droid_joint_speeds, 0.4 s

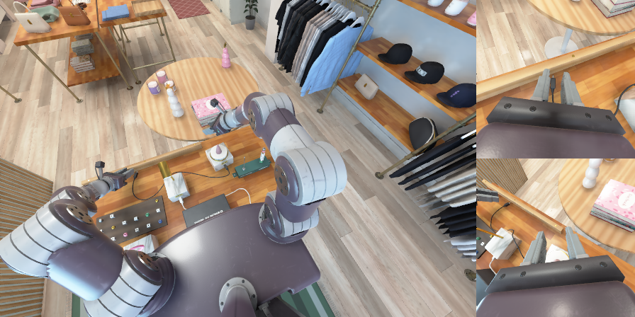R joints 7 8 78 56 86 35 56, 558 -120 1026, 54 51 -67, 69 -73 0, 40. L joints 29 53 67 25 -95 -43 -132, 585 308 873, 66 -41 -64, -53 -85 0, 25. Torso joints 803. Base. Camera 5 -26 1669, 47 -21 -86, -40 -92 0

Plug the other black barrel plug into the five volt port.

[0.00, 0.00, -0.05, 0.05, 0.01, 0.00, -0.01, 0.58, -0.12, 0.25, -0.04, 0.00, 0.66, 0.23, -0.37, 0.74, -0.006, 0.000, 0.000, 0.000]
